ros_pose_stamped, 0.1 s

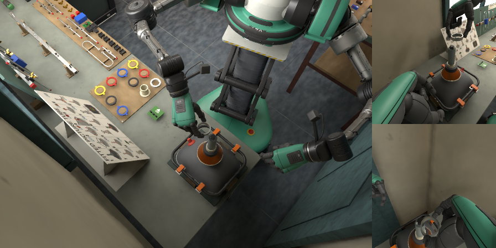R 555 -28 331, -14 48 -87, 95 30 1, 25, tips 15 19 124, 15 72 125, 7 44 66, -10 41 58, -22 41 53. L 512 198 265, -30 -37 -88, -78 62 1, 21, tips 15 -21 125, 15 -72 125, 6 -43 74, -10 -40 66, -21 -39 60. Base. Camera 932 95 1152, -40 -19 -90, -42 91 0
right_pose: {position: {x: 0.5551, y: -0.0283, z: 0.3312}, orientation: {x: -0.570, y: -0.780, z: -0.157, w: 0.207}}
right_gripper: {position: 0.0248}
right_thumb: {thumb_x: 0.0152, thumb_y: 0.0185, thumb_z: 0.1244}
right_index: {index_x: 0.0153, index_y: 0.0723, index_z: 0.1254}
right_middle: {middle_x: 0.0065, middle_y: 0.0443, middle_z: 0.0661}
right_ring: {ring_x: -0.0097, ring_y: 0.0415, ring_z: 0.0584}
right_little: {little_x: -0.0215, little_y: 0.0407, little_z: 0.0528}
left_pose: {position: {x: 0.5122, y: 0.1977, z: 0.2653}, orientation: {x: 0.423, y: -0.872, z: 0.104, w: 0.223}}
left_gripper: {position: 0.0214}
left_thumb: {thumb_x: 0.0150, thumb_y: -0.0211, thumb_z: 0.1247}
left_index: {index_x: 0.0151, index_y: -0.0719, index_z: 0.1251}
left_middle: {middle_x: 0.0059, middle_y: -0.0432, middle_z: 0.0744}
left_ring: {ring_x: -0.0097, ring_y: -0.0404, ring_z: 0.0661}
left_little: {little_x: -0.0214, little_y: -0.0388, little_z: 0.0596}
base: {forward: 0.0000, left: 0.0000, turn_left: 0.000}

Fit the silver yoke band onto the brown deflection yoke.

right_pose: {position: {x: 0.5580, y: -0.0008, z: 0.3308}, orientation: {x: -0.570, y: -0.779, z: -0.159, w: 0.206}}
right_gripper: {position: 0.0100}
right_thumb: {thumb_x: 0.0162, thumb_y: 0.0251, thumb_z: 0.1235}
right_index: {index_x: 0.0160, index_y: 0.0656, index_z: 0.1244}
right_middle: {middle_x: 0.0066, middle_y: 0.0443, middle_z: 0.0662}
right_ring: {ring_x: -0.0098, ring_y: 0.0417, ring_z: 0.0583}
right_little: {little_x: -0.0213, little_y: 0.0408, little_z: 0.0528}
left_pose: {position: {x: 0.5121, y: 0.1975, z: 0.2654}, orientation: {x: 0.423, y: -0.872, z: 0.104, w: 0.224}}
left_thumb: {thumb_x: 0.0151, thumb_y: -0.0208, thumb_z: 0.1245}
left_index: {index_x: 0.0149, index_y: -0.0719, index_z: 0.1250}
left_middle: {middle_x: 0.0057, middle_y: -0.0433, middle_z: 0.0738}
left_ring: {ring_x: -0.0097, ring_y: -0.0405, ring_z: 0.0662}
left_little: {little_x: -0.0210, little_y: -0.0393, little_z: 0.0593}
base: {forward: 0.0001, left: 0.0002, turn_left: 0.000}
